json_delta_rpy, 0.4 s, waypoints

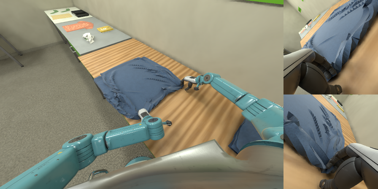R 542 -485 23, 9 1 -100, 98 19 9, 28, tips 15 25 125, 21 69 125, 4 68 125. L 360 -94 24, 9 2 -100, -98 -19 -9, 28, tips 15 -25 124, 21 -68 125, 4 -68 125. Base. Head -15 52. Camera 129 -19 589, 59 -16 -79, -26 -97 0

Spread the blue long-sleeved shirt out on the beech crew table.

{"right": {"position": {"x": -20.2, "y": -8.6, "z": 39.2}, "rotation": {"roll": 0.2, "pitch": 0.2, "yaw": -4.1}, "thumb": {"thumb_x": -0.1, "thumb_y": 0.1, "thumb_z": 0.0}, "index": {"index_x": 0.0, "index_y": -0.5, "index_z": -0.1}}, "left": {"position": {"x": -19.7, "y": -9.1, "z": 38.8}, "rotation": {"roll": 0.0, "pitch": 0.4, "yaw": -4.0}, "grip": 0.30, "thumb": {"thumb_x": -0.3, "thumb_y": 0.1, "thumb_z": -0.5}, "index": {"index_x": 0.1, "index_y": -0.6, "index_z": -0.4}, "middle": {"middle_x": 0.0, "middle_y": 0.2, "middle_z": 0.0}}, "base": {"forward": 0.1, "left": 0.0, "turn_left": 0.0}}
